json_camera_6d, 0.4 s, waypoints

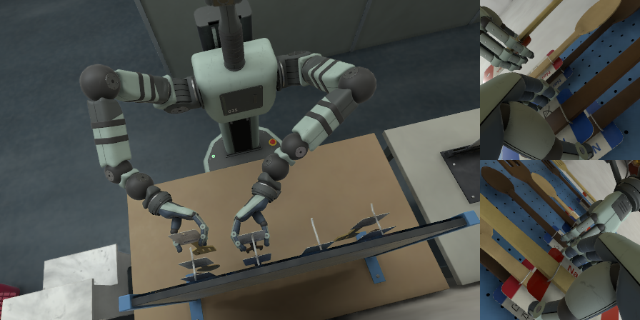R -119 209 719, 26 92 -30, 96 -26 5, 45, tips 13 9 104, 18 70 105, 3 63 104, -10 66 102. L 32 206 708, 20 93 -30, 98 -19 4, 46, tips 13 -6 104, 18 -67 105, 4 -62 105, -11 -65 101. Base. Camera 1044, -7 -41 -91
{"right": {"position": [-0.119, 0.209, 0.719], "rotation": [0.031, 0.302, 0.953, 0.965, -0.258, 0.050], "gripper": 0.045, "thumb": [0.013, 0.009, 0.104], "index": [0.018, 0.070, 0.105], "middle": [0.003, 0.063, 0.104], "ring": [-0.010, 0.066, 0.102]}, "left": {"position": [0.032, 0.206, 0.708], "rotation": [0.024, 0.303, 0.953, 0.980, -0.194, 0.037], "gripper": 0.046, "thumb": [0.013, -0.006, 0.104], "index": [0.018, -0.067, 0.105], "middle": [0.004, -0.062, 0.105], "ring": [-0.011, -0.065, 0.101]}, "base": [0.000, 0.000, 0.000]}

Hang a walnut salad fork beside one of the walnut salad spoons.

{"right": {"position": [-0.119, 0.209, 0.719], "rotation": [0.031, 0.302, 0.953, 0.965, -0.259, 0.050], "gripper": 0.030, "thumb": [0.013, 0.024, 0.103], "index": [0.018, 0.060, 0.104], "middle": [0.003, 0.061, 0.104], "ring": [-0.011, 0.063, 0.101]}, "left": {"position": [0.033, 0.209, 0.708], "rotation": [0.024, 0.302, 0.953, 0.980, -0.194, 0.037], "gripper": 0.031, "thumb": [0.013, -0.020, 0.104], "index": [0.018, -0.057, 0.104], "middle": [0.004, -0.061, 0.104], "ring": [-0.011, -0.063, 0.102]}, "base": [0.000, 0.000, 0.000]}
